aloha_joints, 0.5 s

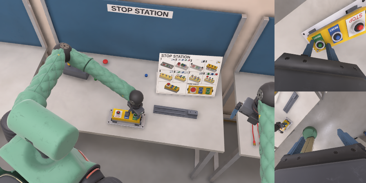R joints 129 75 -98 107 -71 116 -145, 605 -533 648, 0 0 -100, 0 -100 0, 110. L joints 78 32 -103 114 -108 77 73, 620 11 81, 0 0 -100, 22 98 0, 42. Torso joints 838. Base. Camera 1 -429 1525, 45 31 -84, 59 -80 2
[1.354, 0.551, -1.792, 1.986, -1.888, 1.342, 1.273, 0.38, 2.254, 1.311, -1.702, 1.861, -1.238, 2.018, -2.527, 1.00, 0.838, 0.000, 0.000, 0.000]

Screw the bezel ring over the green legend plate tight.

[1.252, 0.567, -1.672, 1.986, -1.933, 1.429, 2.330, 0.38, 2.254, 1.311, -1.702, 1.860, -1.238, 2.018, -2.527, 1.00, 0.838, 0.000, 0.000, 0.000]
